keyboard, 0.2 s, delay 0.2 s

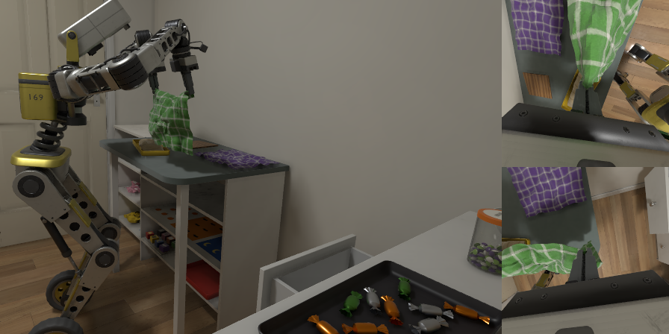R -218 29 1266, 23 95 20, 64 1 -77, 3. L -400 45 1476, 19 97 16, -77 25 -59, 2. Base. Camera 1142, 2 23 97, 100 -7 0

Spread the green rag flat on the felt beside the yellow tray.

R> z2 L> x2
